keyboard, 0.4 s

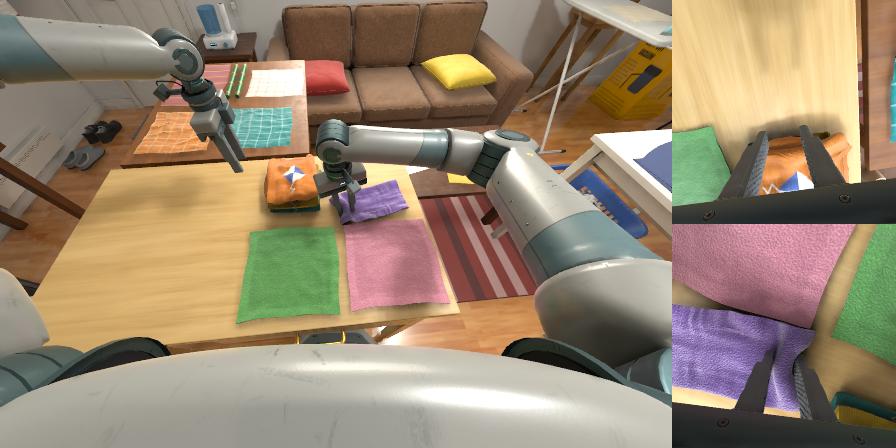R 32 564 412, 14 99 4, -95 15 -29, 29. L -275 443 492, 7 100 1, -7 0 100, 44. Base. Head 0 57. Camera 1340, 0 84 54, 100 0 0

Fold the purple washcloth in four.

R> d4 w2 i1 l4 x10
